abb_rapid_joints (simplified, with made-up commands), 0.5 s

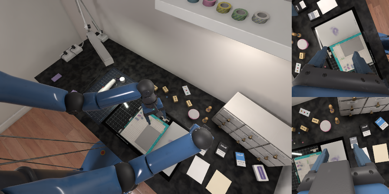R joints 20 22 81 11 -80 -24, 636 -372 247, 44 4 -90, 7 -100 -1, 76. L joints -34 33 68 18 -92 99, 522 -167 266, -5 -34 -94, -90 43 -11, 76. Torso joints 831. Camera 335 -348 985, 29 39 -88, 73 -68 -6
T_ROB_R: MoveAbsJ [19.9,21.9,81.2,11.0,-79.5,-23.5], v10, fine, tool0;
T_ROB_R: g_MoveTo 76.0;
T_ROB_L: MoveAbsJ [-34.1,32.8,68.4,18.1,-91.8,99.5], v10, fine, tool0;
T_ROB_L: g_MoveTo 76.0;
Set_torso [830.7];

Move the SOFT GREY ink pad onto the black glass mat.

T_ROB_R: MoveAbsJ [27.9,18.2,75.6,20.3,-65.1,-37.2], v150, fine, tool0;
T_ROB_L: MoveAbsJ [-41.8,29.1,65.6,18.7,-76.4,124.2], v200, fine, tool0;
